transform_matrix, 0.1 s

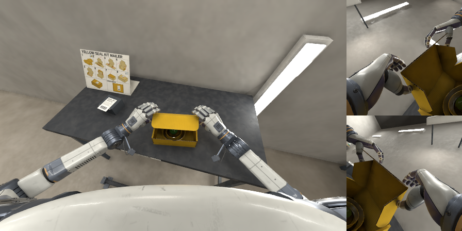R 463 -121 210, 75 48 -46, 24 44 86, 60, tips 14 10 124, 21 84 125, 4 84 125, -12 85 122, -27 87 109. L 480 97 211, 67 -59 -45, -17 47 -87, 61, tips 15 -8 124, 21 -84 126, 4 -84 126, -13 -85 121, -27 -87 109. Base. Head 0 54. Camera 124 0 687, 59 0 -81, 0 -100 0
right matrix: -0.618 0.241 0.748 0.463 0.757 0.441 0.483 -0.121 -0.214 0.864 -0.455 0.210; gripper: 0.060; thumb: 0.014 0.010 0.124; index: 0.021 0.084 0.125; middle: 0.004 0.084 0.125; ring: -0.012 0.085 0.122; little: -0.027 0.087 0.109
left matrix: -0.722 -0.169 0.671 0.480 -0.657 0.470 -0.589 0.097 -0.216 -0.866 -0.451 0.211; gripper: 0.061; thumb: 0.015 -0.008 0.124; index: 0.021 -0.084 0.126; middle: 0.004 -0.084 0.126; ring: -0.013 -0.085 0.121; little: -0.027 -0.087 0.109
base: 0.000 0.000 0.000
head: 0.001 0.938

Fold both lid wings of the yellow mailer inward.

right matrix: -0.620 0.241 0.747 0.438 0.756 0.438 0.486 -0.124 -0.210 0.866 -0.453 0.190; gripper: 0.059; thumb: 0.020 0.011 0.125; index: 0.021 0.085 0.125
left matrix: -0.721 -0.162 0.674 0.456 -0.658 0.463 -0.593 0.104 -0.216 -0.871 -0.441 0.191; gripper: 0.059; thumb: 0.020 -0.010 0.125; little: -0.027 -0.086 0.109
head: 0.003 0.937
